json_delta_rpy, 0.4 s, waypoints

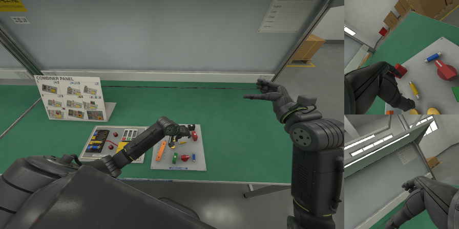R 539 -109 1282, 42 87 -25, 91 -41 9, 81, tips 13 -10 103, 18 89 104, 3 90 105, -11 90 102, -24 88 86. L 467 96 912, 7 6 -100, -60 80 0, 41, tips 13 -2 105, 13 -76 105, 5 -36 62, -8 -34 56, -18 -33 50. Base. Camera 125 28 1548, 59 23 -77, 37 -93 0

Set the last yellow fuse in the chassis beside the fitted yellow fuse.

{"right": {"position": {"x": 0.0, "y": 0.1, "z": 0.0}}, "left": {"position": {"x": -1.2, "y": -2.1, "z": -31.9}, "rotation": {"roll": -0.2, "pitch": 0.5, "yaw": 0.0}, "thumb": {"thumb_x": 0.0, "thumb_y": -0.1, "thumb_z": 0.0}, "index": {"index_x": 0.0, "index_y": -0.1, "index_z": 0.0}, "middle": {"middle_x": -0.1, "middle_y": 0.1, "middle_z": -0.6}, "ring": {"ring_x": -0.1, "ring_y": -0.1, "ring_z": -0.3}, "little": {"little_x": -0.5, "little_y": 0.1, "little_z": -0.4}}, "base": {"forward": -0.1, "left": -0.1, "turn_left": 0.0}}
